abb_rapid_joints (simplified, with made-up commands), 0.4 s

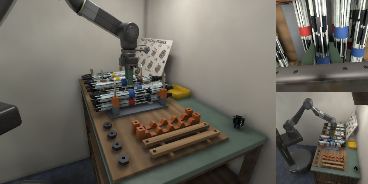R joints 38 55 64 0 62 7, 505 -430 112, 0 0 -100, -70 -71 0, 31. Torso joints 443. Base. Camera -151 -734 343, 87 34 -37, 37 -93 1
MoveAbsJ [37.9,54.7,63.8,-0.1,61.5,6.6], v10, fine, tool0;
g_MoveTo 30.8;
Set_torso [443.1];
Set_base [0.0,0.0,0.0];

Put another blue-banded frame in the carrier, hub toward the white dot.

MoveAbsJ [37.8,56.3,64.4,-0.1,59.3,6.7], v60, fine, tool0;
g_MoveTo 0.0;
